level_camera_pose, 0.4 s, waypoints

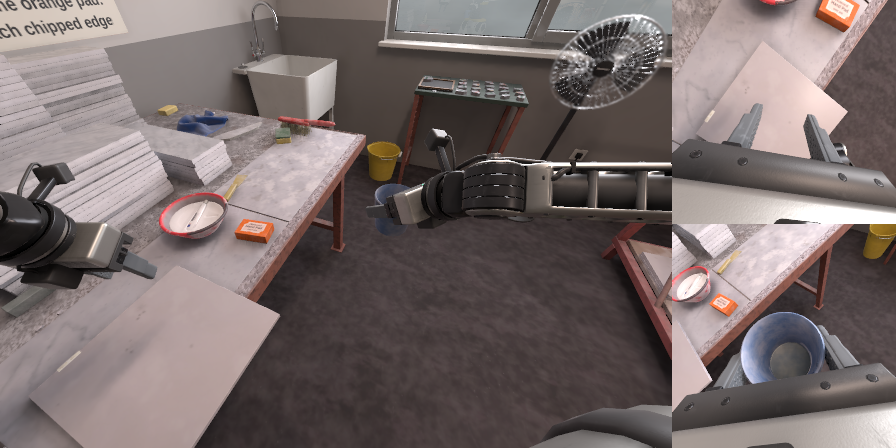R 105 316 386, -39 64 66, 86 0 51, 77. L -320 321 233, 0 94 34, 100 0 0, 55. Base. Head -15 44. Camera 1322, 0 69 72, 100 0 0
R526579347461564566586500551077 L420580308500594534600500500055 B500500500 E500500

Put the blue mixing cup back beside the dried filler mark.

R526579347461564566586500551075 B478500517
